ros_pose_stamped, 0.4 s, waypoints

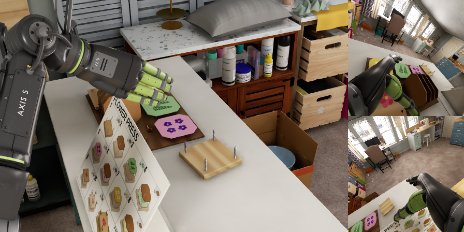R 411 -238 480, 38 68 -63, 82 -56 -11, 96, tips 15 -12 123, 21 106 124, 4 106 125, -13 107 122, -28 104 102. L 357 480 149, 16 -92 -35, -99 -17 -1, 96, tips 15 33 110, 21 -126 110, 4 -127 112, -12 -127 107, -30 -122 87. Base. Camera 357 -999 870, 13 83 -54, 98 -17 -4
right_pose: {position: {x: 0.4109, y: -0.2384, z: 0.4795}, orientation: {x: -0.808, y: -0.403, z: -0.355, w: 0.243}}
right_gripper: {position: 0.0960}
right_thumb: {thumb_x: 0.0149, thumb_y: -0.0120, thumb_z: 0.1231}
right_index: {index_x: 0.0211, index_y: 0.1056, index_z: 0.1242}
right_middle: {middle_x: 0.0039, middle_y: 0.1063, middle_z: 0.1253}
right_ring: {ring_x: -0.0125, ring_y: 0.1067, ring_z: 0.1216}
right_little: {little_x: -0.0281, little_y: 0.1044, little_z: 0.1022}
left_pose: {position: {x: 0.3570, y: 0.4804, z: 0.1491}, orientation: {x: 0.625, y: -0.532, z: 0.440, w: 0.364}}
left_gripper: {position: 0.0960}
left_thumb: {thumb_x: 0.0147, thumb_y: 0.0330, thumb_z: 0.1101}
left_index: {index_x: 0.0212, index_y: -0.1258, index_z: 0.1103}
left_middle: {middle_x: 0.0039, middle_y: -0.1270, middle_z: 0.1117}
left_ring: {ring_x: -0.0124, ring_y: -0.1269, ring_z: 0.1075}
left_little: {little_x: -0.0298, little_y: -0.1225, little_z: 0.0866}
base: {forward: 0.0000, left: 0.0000, turn_left: 0.000}

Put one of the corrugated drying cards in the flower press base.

right_pose: {position: {x: 0.4116, y: -0.2390, z: 0.4792}, orientation: {x: -0.808, y: -0.402, z: -0.355, w: 0.244}}
left_pose: {position: {x: 0.3595, y: 0.4406, z: 0.1061}, orientation: {x: 0.567, y: -0.464, z: 0.523, w: 0.434}}
left_thumb: {thumb_x: 0.0147, thumb_y: 0.0325, thumb_z: 0.1097}
left_index: {index_x: 0.0212, index_y: -0.1256, index_z: 0.1103}
left_ring: {ring_x: -0.0125, ring_y: -0.1267, ring_z: 0.1076}
left_little: {little_x: -0.0296, little_y: -0.1225, little_z: 0.0866}
base: {forward: -0.0002, left: -0.0001, turn_left: 0.000}
